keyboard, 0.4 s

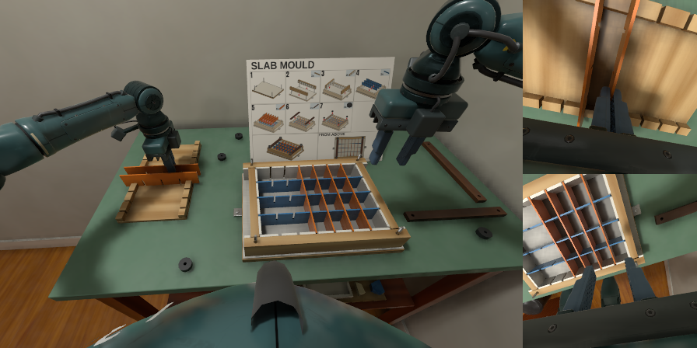R 237 272 307, 0 100 0, 100 0 -5, 41. L -255 437 451, 0 100 0, -7 0 100, 3. Base. Head 3 46. Camera 481, 0 72 70, 100 0 0

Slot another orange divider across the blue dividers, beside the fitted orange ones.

L> r28 x3
